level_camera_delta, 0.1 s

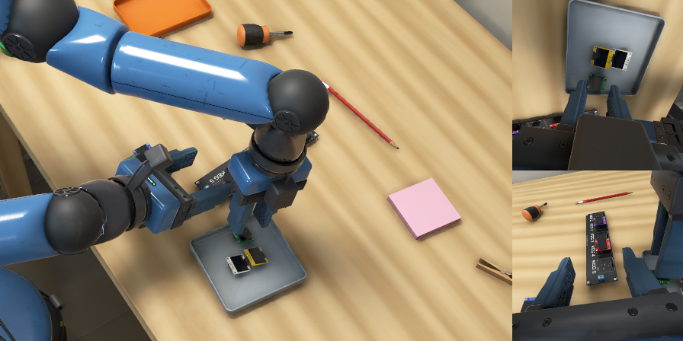R -9 935 656, 68 40 61, 67 0 -75, 64. L 53 946 597, -18 98 -9, -87 -20 -45, 30. Camera 1844, 5 81 58, 100 -7 0

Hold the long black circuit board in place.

R500500500 L500500500500501500500
